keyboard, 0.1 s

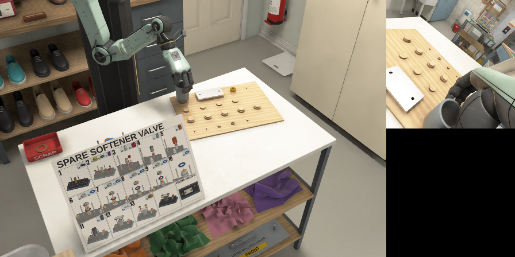R -58 949 1364, 0 100 0, 51 0 -86, 50, tips 19 23 148, 31 91 149, 8 91 150, -13 50 69. Base. Camera 1042, -1 66 75, 100 1 0

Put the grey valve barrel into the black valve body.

> a8 r13 s12 x15
